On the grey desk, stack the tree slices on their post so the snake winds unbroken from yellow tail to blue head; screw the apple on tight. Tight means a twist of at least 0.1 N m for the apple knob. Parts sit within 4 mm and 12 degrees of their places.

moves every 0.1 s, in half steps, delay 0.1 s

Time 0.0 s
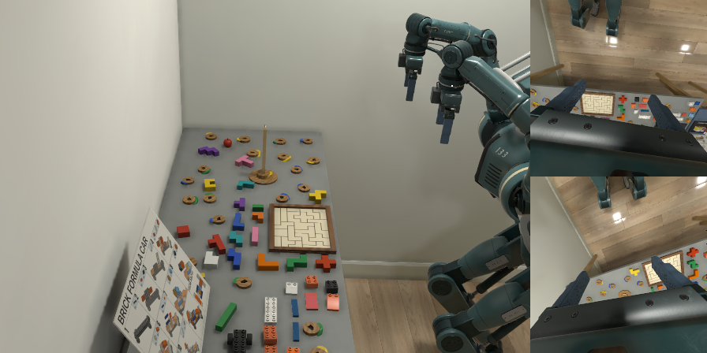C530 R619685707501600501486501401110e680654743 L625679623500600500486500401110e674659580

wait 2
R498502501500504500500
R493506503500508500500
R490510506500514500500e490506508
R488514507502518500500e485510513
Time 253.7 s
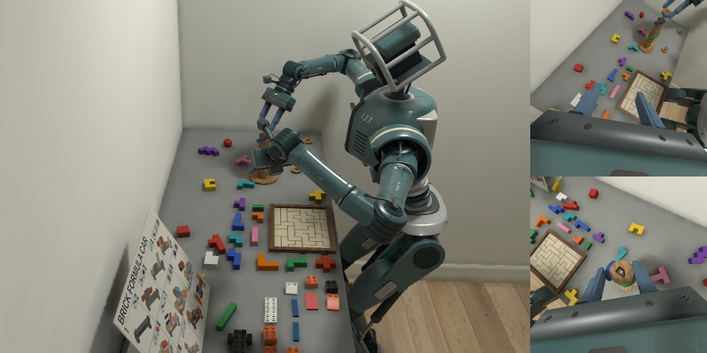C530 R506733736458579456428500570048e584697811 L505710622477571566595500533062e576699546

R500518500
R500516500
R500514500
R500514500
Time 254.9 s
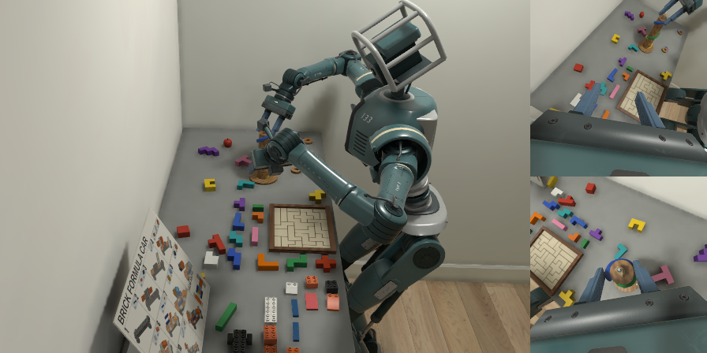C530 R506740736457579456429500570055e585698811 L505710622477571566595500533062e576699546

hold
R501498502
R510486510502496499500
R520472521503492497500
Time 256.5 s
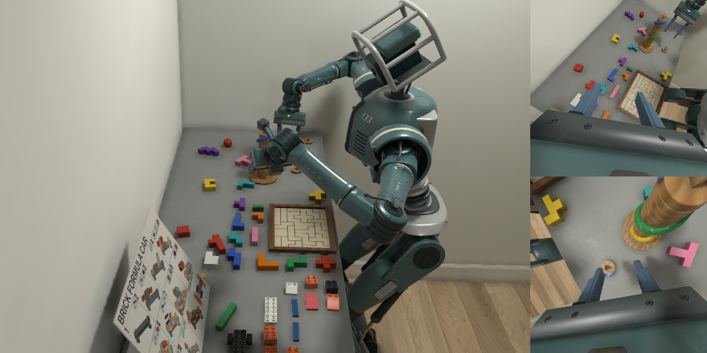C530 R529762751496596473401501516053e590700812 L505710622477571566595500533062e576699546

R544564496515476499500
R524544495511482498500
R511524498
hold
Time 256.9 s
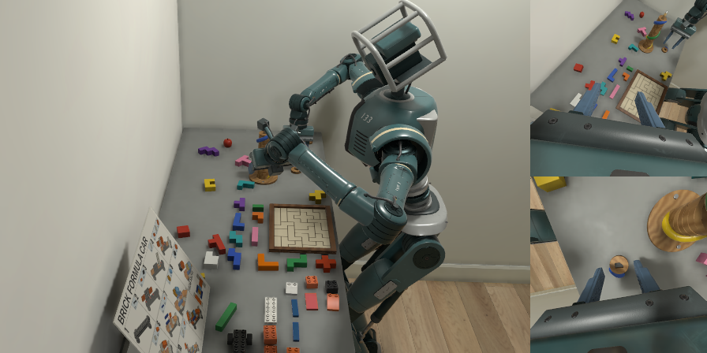C530 R537774750501598483400501500053e588702812 L505710622477571566595500533062e576699546

R500500500500500500500
hold
hold
hold
R500520500
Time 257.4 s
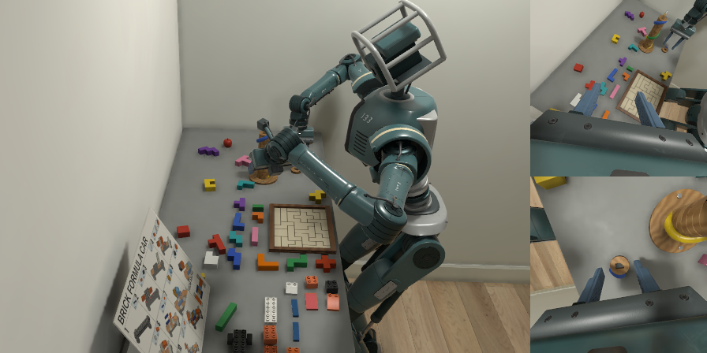C530 R538774750501599483400501499053e588702812 L505710622477571566595500533062e576699546

R500540500
R500544500
R500536500
R500522500
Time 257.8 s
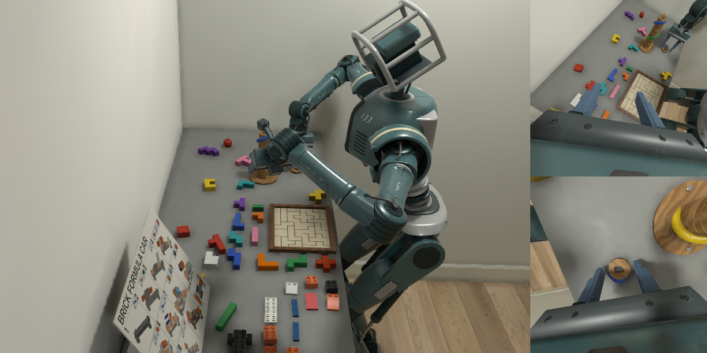C530 R538781750501599483400501499053e586703811 L505710622477571566595500533062e576699546

hold
R500502502
R500500500500500500479
R500500500
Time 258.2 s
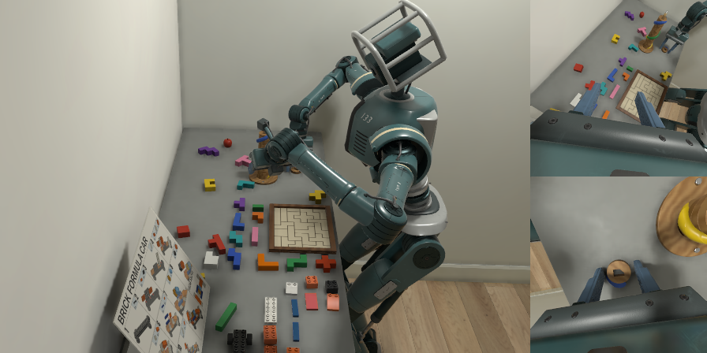C530 R538784750501599483400501499053e585704811 L505710622477571566595500533062e576699546

hold
hold
hold
hold
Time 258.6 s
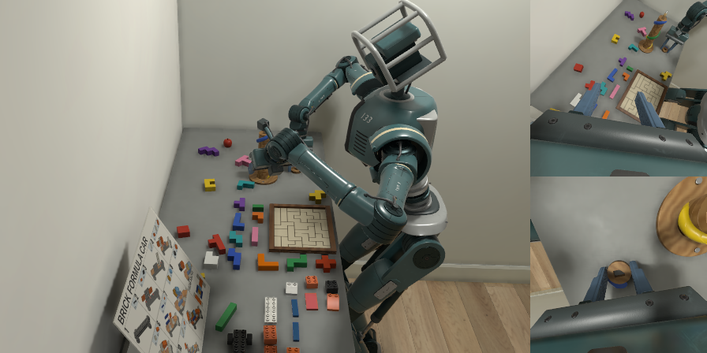C530 R538784750501599483400501499039e585704811 L505710622477571566595500533062e576699546

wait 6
R498478500500506500490
R492452498500514500500
R482434498502524500500
R472428498500532500500
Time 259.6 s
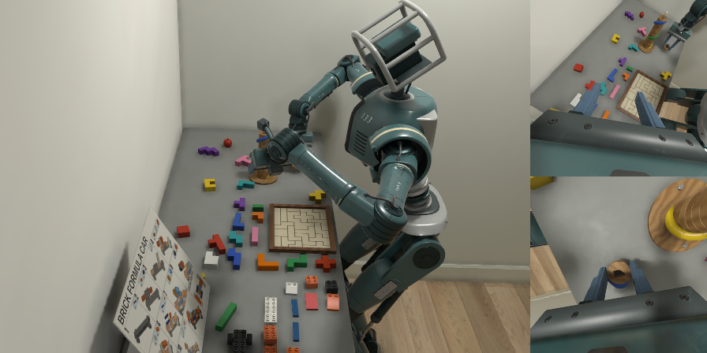C530 R536777750500599483400501507039e587703811 L505710622477571566595500533062e576699546

R468430497500536500500
R468438495500538500500
R471444493500538500500e482486498 Le498500500
R477450493500536500500
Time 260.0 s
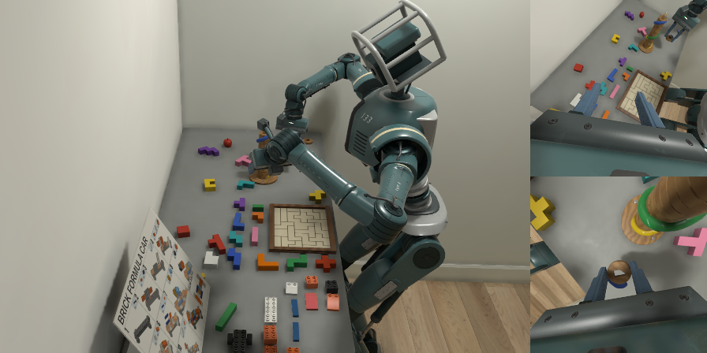C530 R529762749495599484406501534039e585701811 L505710622477571566594500533062e576699546

R479450491500538500500
R484452490500538500500
R484452488500538500500
R487454487500536500500
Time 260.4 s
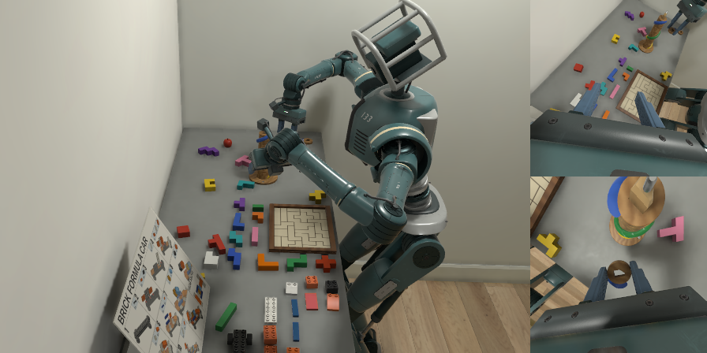C530 R525751747490599486420500560039e581699810 L505710622477571566595500533062e576699546

R489456487500538500500
R491458486500538500500
R493460484500538500500e476482490
R493462484500538500500
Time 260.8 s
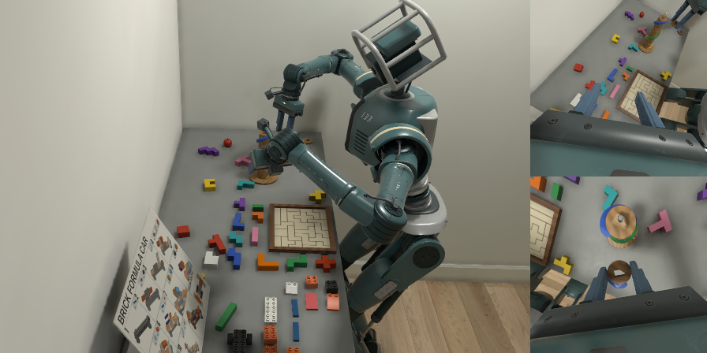C530 R523742744487599490440500580039e576697809 L505710622477571566594500533062e576699546

R491464484500538500500
R491466484500538500500
R489470485500538500500
R489472485500536500500
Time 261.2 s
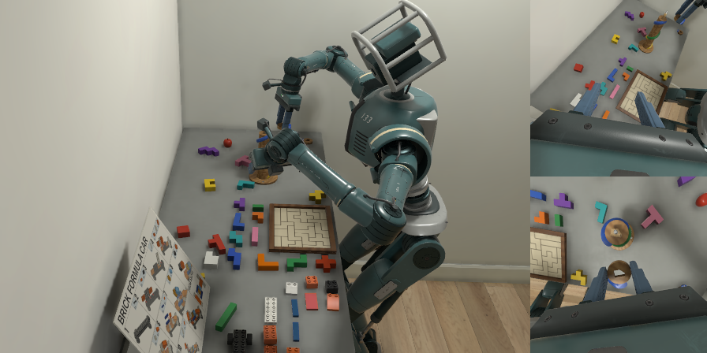C530 R521734740484599495465499594039e570693807 L505709622477571566595500533062e575700546

R487476487500536500500
R484480488500536500500
R483488492500530500500
R486494497500522500500
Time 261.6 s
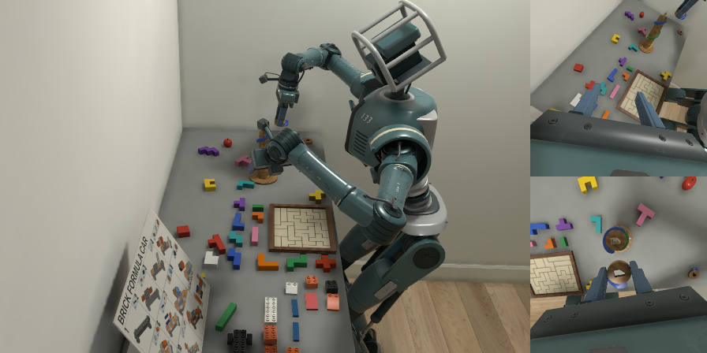C530 R518729738483599499492499600039e563690803 L505710622477571566595500533062e575700546

R492498498500512500500
hold
hold
hold
R479500501500500500504
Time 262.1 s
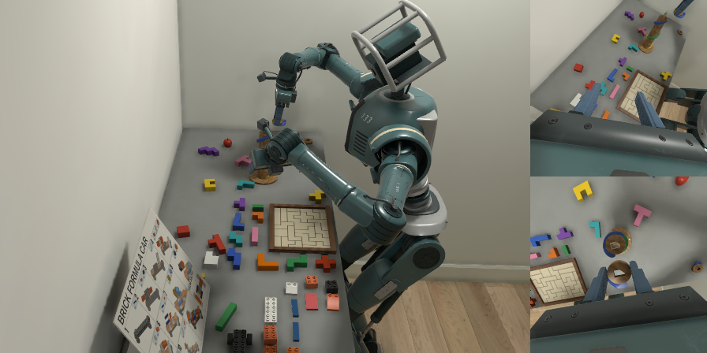C530 R516728737483599501500499600039e561689802 L505710622477571566595500533062e575700546

R459502501
R451504499e478496487
R457504500e482494488
R473510500
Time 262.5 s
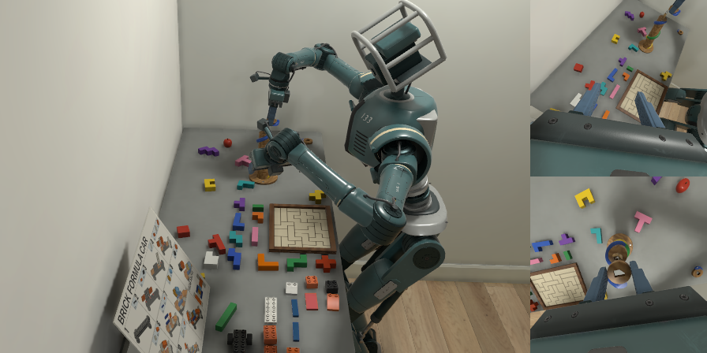C530 R509729738484599501500499600039e557689800 L505710622477571566594500533062e575700546

R487518501
R496522501
R500524500
R500530498
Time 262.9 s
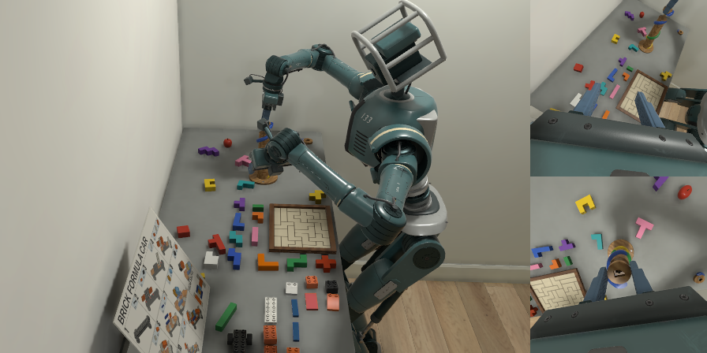C530 R505732738483599501500499600039e556690799 L505710622477571566595500533062e575700546

R500536500
R500526500
hold
hold
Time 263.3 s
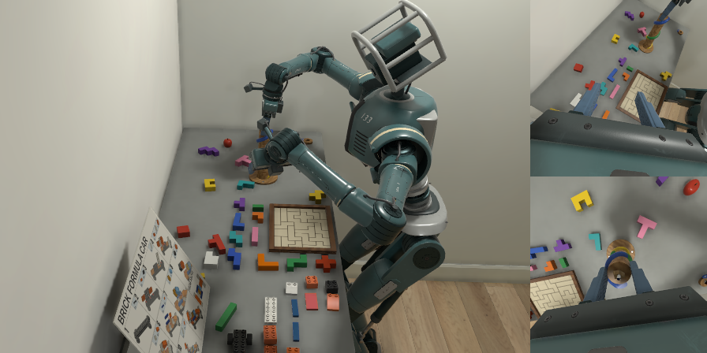C530 R505739738483599501500499600039e556692799 L505710622477571566595500533062e575700546

R500500500500500500516
hold
hold
hold
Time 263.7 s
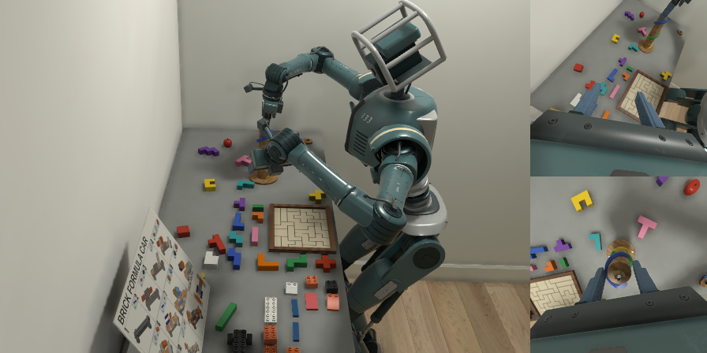C530 R505739738483599501500499600053e556692799 L505710622477571566595500533062e575700546

R502498500500498500500
R514488503500492500500
R528476504500484500500
R535476510500474500500
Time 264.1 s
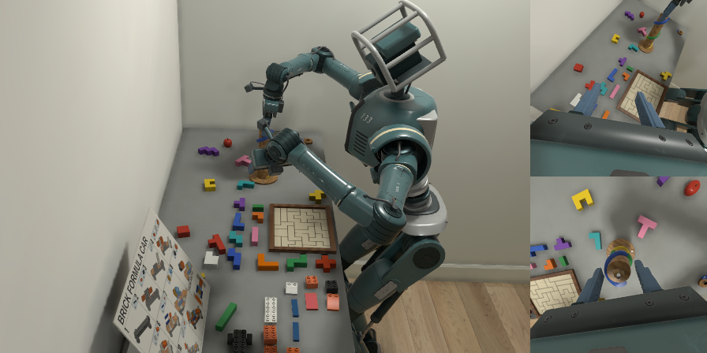C530 R506738738483599500497499600055e557692800 L505710622477571566595500533062e575700546

R535482516500468500497
R532494522500464500500
R528502523500462500500
R525510526500462498500
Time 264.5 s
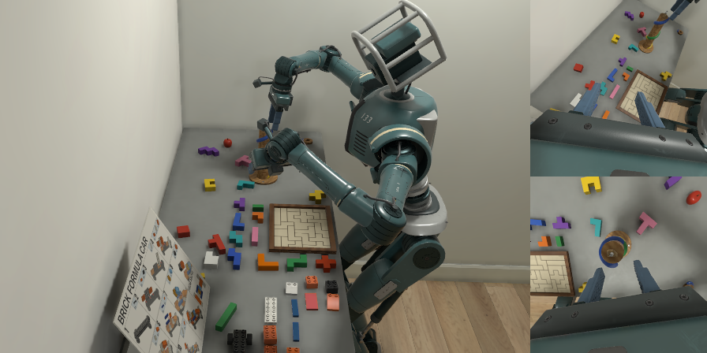C530 R514734741483599496474499597052e565692804 L505710622477571566595500533062e575700546

R524514528500464498500
R521514532500464500500
R521516532500464500500
R521518534500462500500
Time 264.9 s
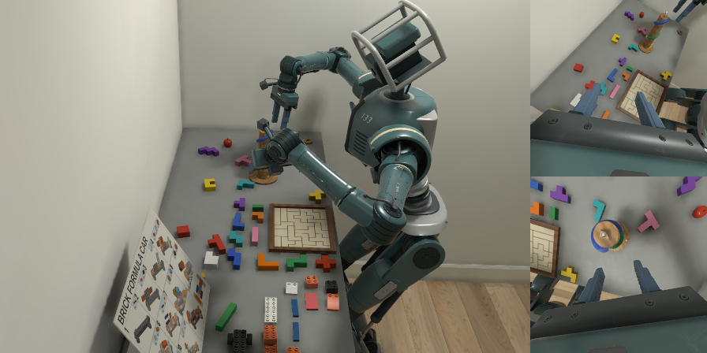C530 R519736747486599492449500586052e575695809 L505710622477571566595500533062e575700546

R519520533500462500500
R521520536500462500500
R520520537500464500500
R520522539500464500500
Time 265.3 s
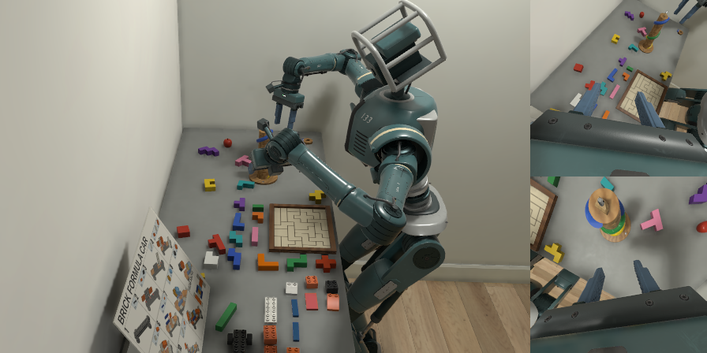C530 R524740755489599488426500568052e585697811 L505710622477571566595500533062e575700546

R520522539500462498500
R520522539500462498500
R521524542500462500500
R521522542500464500500
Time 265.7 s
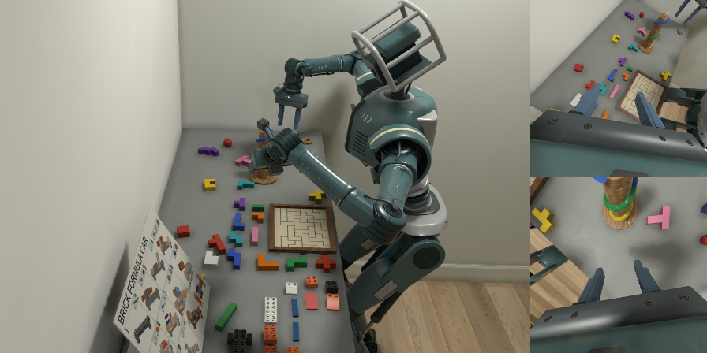C530 R528745763494599485410501544052e595699812 L505710622477571566595500533062e575700546

R521522542500464500500
R519522541500462500500
R521524544500462500500
R520524546500462500500e529508499 Le500498500
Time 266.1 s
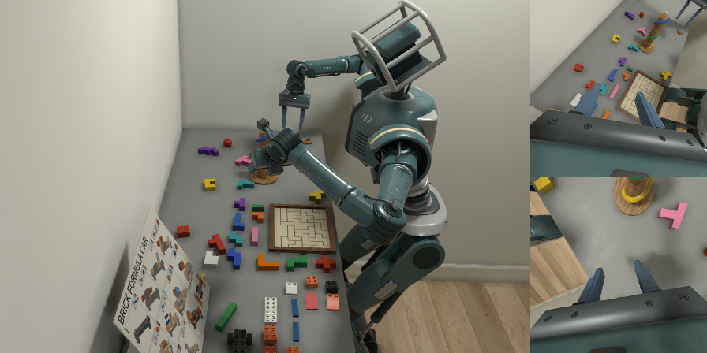C530 R533750772498599483402501518052e603699812 L505710622477571566595500533062e575700546

R521522544500464500500
R523522544502462500500
R522524546502462500500
R520524546500462500500
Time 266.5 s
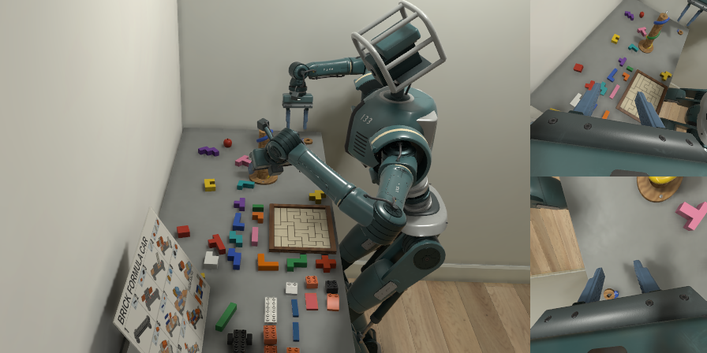C530 R538755782503598483401501490052e609700812 L505710622477571566595500533062e575700546

R520524546500464500500
R523522544500462500500
R523522544500462500500
R523522544500464500500
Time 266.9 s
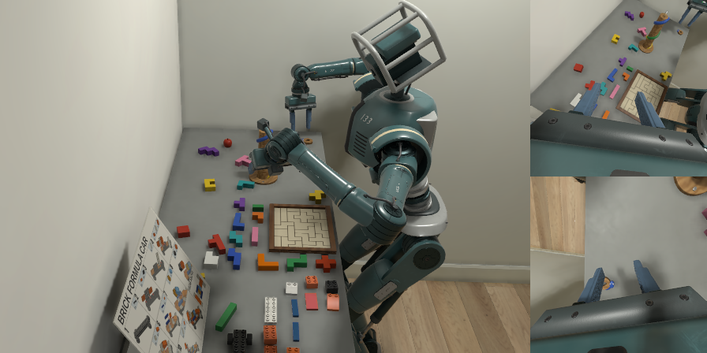C530 R543760792508598484408501462052e613699811 L505710622477571566595500533062e575700546

R523524544500462500500
R521524542502462500500
R520522539502464500500
R518522537500464500500
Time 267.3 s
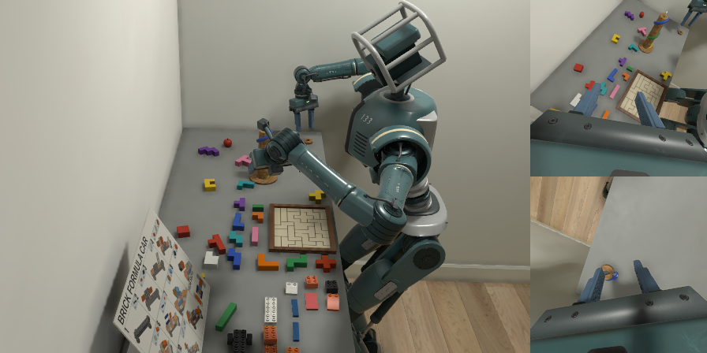C530 R548766801512598486422501438052e615698810 L505710622477571566595500533062e575700546

R517524535500462500500
R516526530500462500500
R513524525500464500500
R509520516500470500500
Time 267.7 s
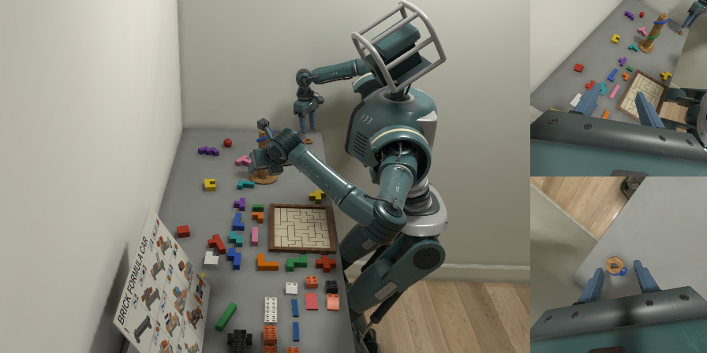C530 R551771809515598490442500418052e616698810 L505710622477571566595500533062e575700546

R504514507500478500500
hold
R500502500
hold
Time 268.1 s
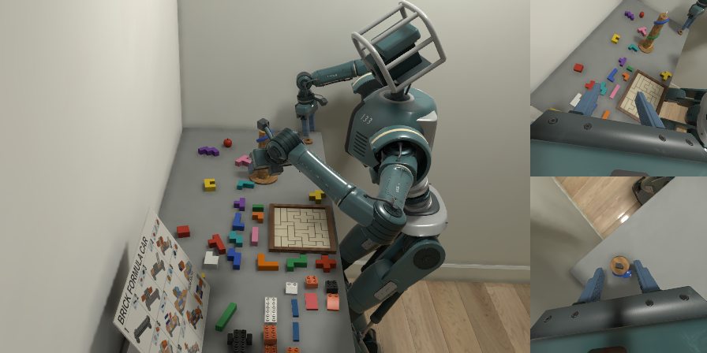C530 R553774811517598492456500410052e615697810 L505710622477571566595500533062e575700546

hold
R500520500
R498542500
R498546501
R500536502
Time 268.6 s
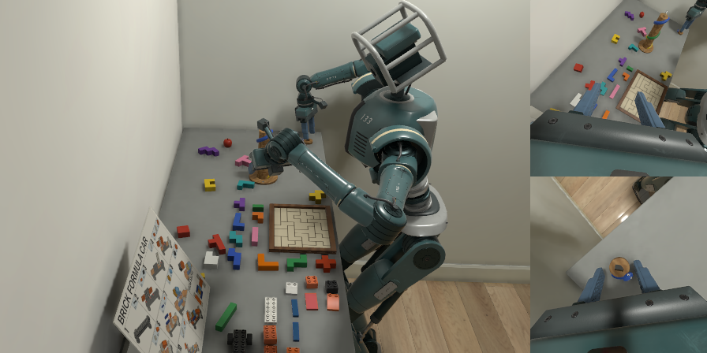C530 R553779811517598492456500410052e613698811 L505710622477571566595500533062e575700546

R500522500
R500510500
hold
hold
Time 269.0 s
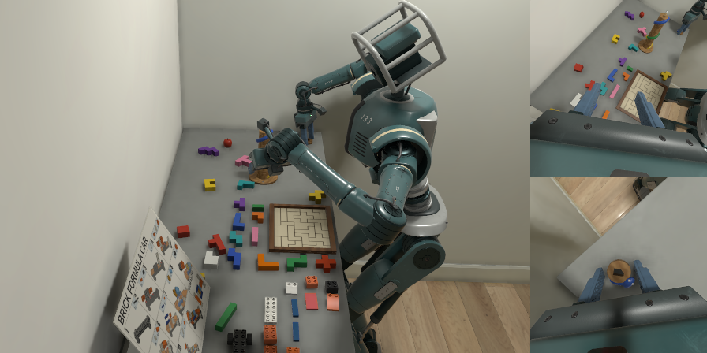C530 R553784811517598492456500410052e611698811 L505710622477571566595500533062e575700546

R500500500500498500479
hold
hold
hold
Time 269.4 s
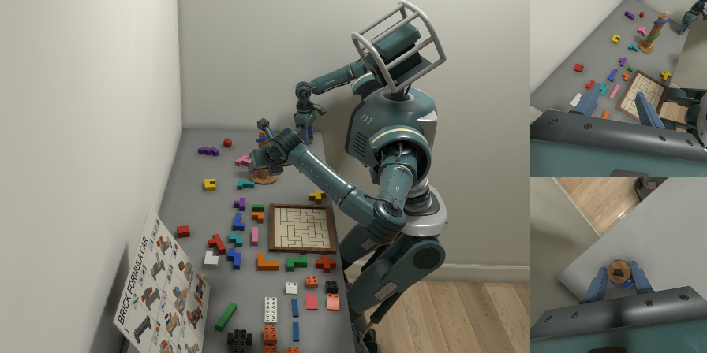C530 R553784811517598492457500410039e611698811 L505710622477571566595500533062e575700546

hold
hold
R499482496500508500490
R496462489500518500500
R493454478500526500500
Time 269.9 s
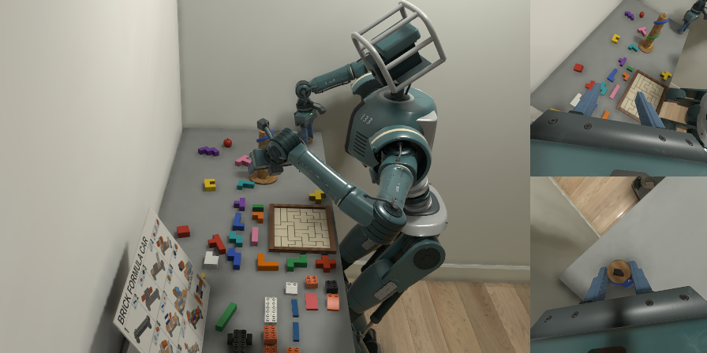C530 R552781811517598492453500412038e612698811 L505710622477571566595500533062e575700546

R489456469500534500500
R488460464500538500500
R486466464500538500500
R484470461500538500500e502508500
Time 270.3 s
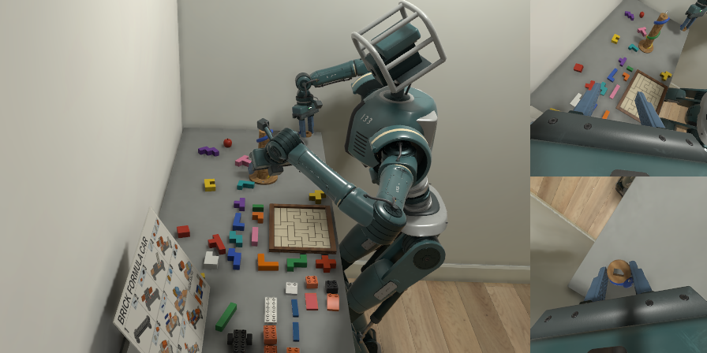C530 R550772804514598488432501427038e615697811 L505710622477571566595500533062e575700546

R485472460500538500500
R485472460498538500500
R483472459498538500500
R481472459500538500500
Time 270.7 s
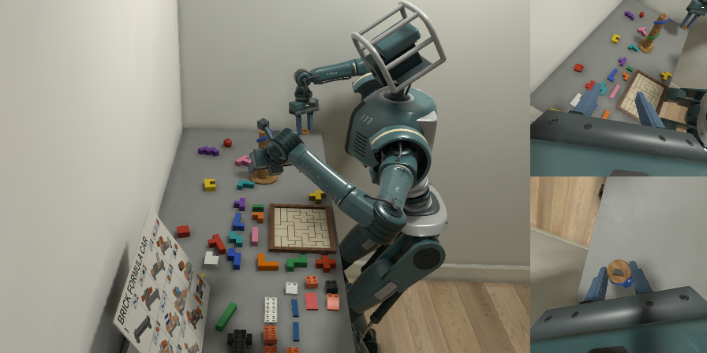C530 R546766795510598485414501449038e615698811 L505710622477571566595500533062e575700546

R483474459500538500500
R483474459500538500500
R483474459500536500500
R481472457500538500500
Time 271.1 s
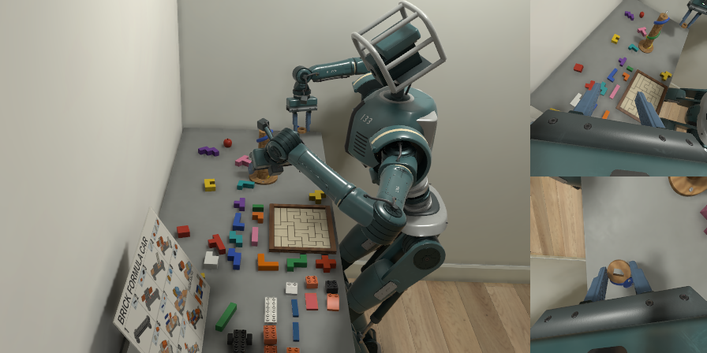C530 R542760786505599484403501476038e613698811 L505710622477571566595500533062e575700546

R481472457498538500500
R481470457498538500500
R479470458500538500500
R479470458500538500500
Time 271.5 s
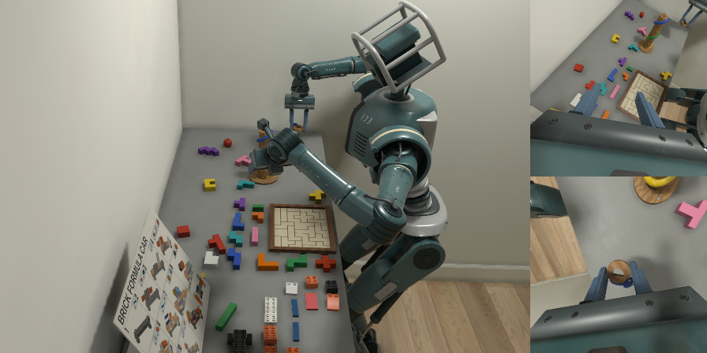C530 R538753777500598483400501505038e609698812 L505710622477571566595500533062e575700546

R479470456500538500500
R480468454500538500500
R478466454500538500500
R476466453500538500500
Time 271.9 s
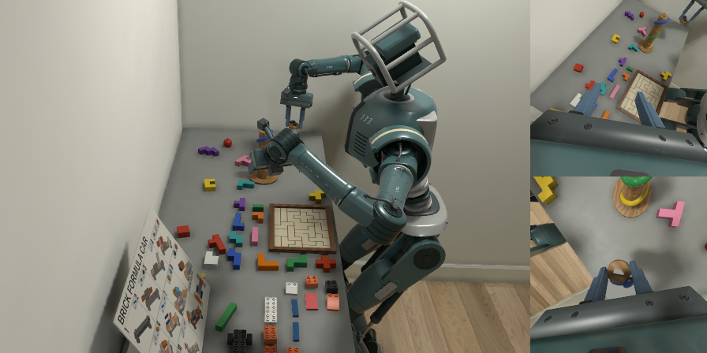C530 R533746767495599484406501533038e602699812 L505710622477571566595500533062e575700546

R475466455500538500500
R473466455498538500500
R474468453498538500500
R474466453500540500500
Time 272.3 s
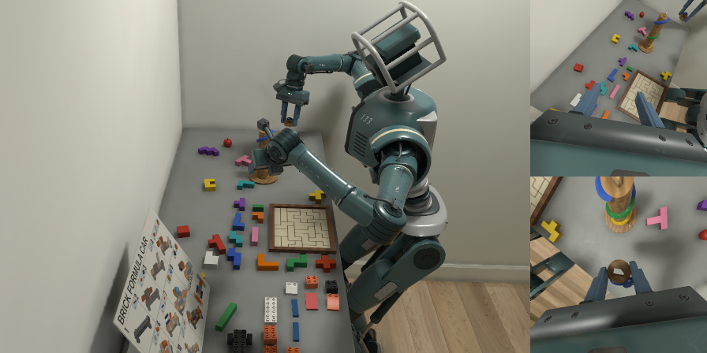C530 R527739757491599486419501558038e591699812 L505710622477571566595500533062e575700546

R473468455500538500500e440488486
R473470457500538502500e440484484
R473472459500538500500e439486482
R472478463500540500500e443486481
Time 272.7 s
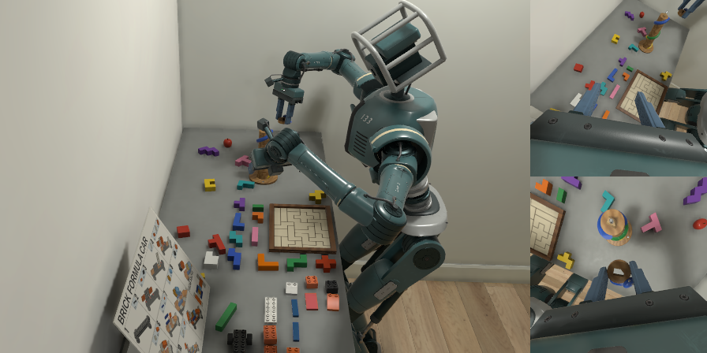C530 R522732747487599490439500579038e577697809 L505710622477571566595500533062e575700546

R474484469500538500500e451488481
R480490481500530500500
R486494489500520502500
R493498494500512502500
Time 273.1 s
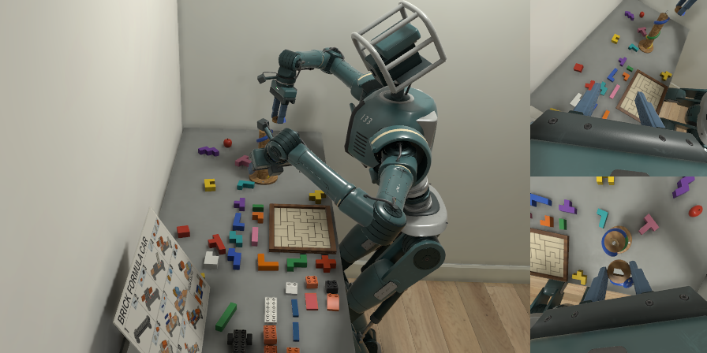C530 R516729742485599494461500592038e566694805 L505710622477571566595500533062e575700546

hold
hold
hold
R508512518500498498504
R518526539
